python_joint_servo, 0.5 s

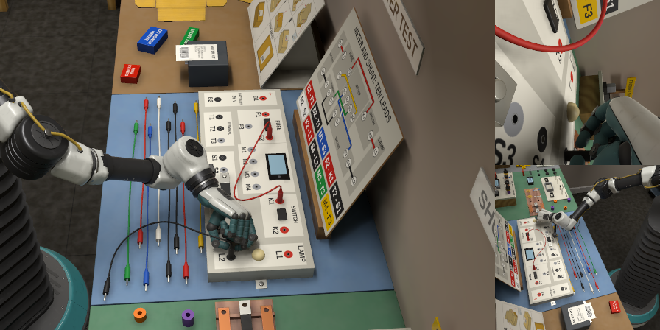R joints -19 56 66 -4 -71 67, 151 -789 46, -59 -40 -70, 36 -91 21, 2, tips 17 35 105, 18 60 107, 7 44 69, -10 41 62, -21 40 56. Torso joints 462. Base. Camera -556 -1284 1131, 60 40 -69, 58 -82 3
arm.servo_j([-0.337, 0.984, 1.147, -0.076, -1.245, 1.172])
arm.gripper.move(0.002)
arm.move_thumb(0.017, 0.035, 0.105)
arm.move_index(0.018, 0.060, 0.107)
arm.move_middle(0.007, 0.044, 0.069)
arm.move_ring(-0.010, 0.041, 0.062)
arm.move_little(-0.021, 0.040, 0.056)
torso.move(0.462)
base.move(0.000, 0.000, 0.000)

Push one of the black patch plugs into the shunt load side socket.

arm.servo_j([-0.418, 1.179, 1.312, 0.202, -1.342, 1.046])
arm.gripper.move(0.008)
arm.move_thumb(0.018, 0.031, 0.107)
arm.move_index(0.018, 0.063, 0.108)
arm.move_middle(0.007, 0.044, 0.075)
arm.move_ring(-0.010, 0.040, 0.066)
arm.move_little(-0.021, 0.040, 0.058)
